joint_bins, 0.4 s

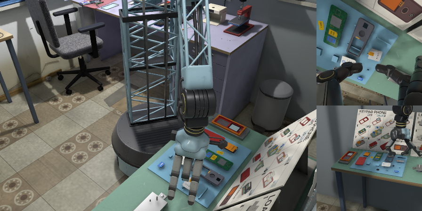R joints 6 79 -2 65 1 38 23, 853 -103 64, -3 -2 -100, 87 -50 -1, 31, tips 0 -29 158, 30 124 158, 0 26 160, -30 124 158. Torso joints 789. Camera 1421 -356 798, -77 20 -61, 26 97 0

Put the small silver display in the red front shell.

120 139 117 107 130 149 147 73 128 122 128 128 131 126 128 134 128 128 131 125 128
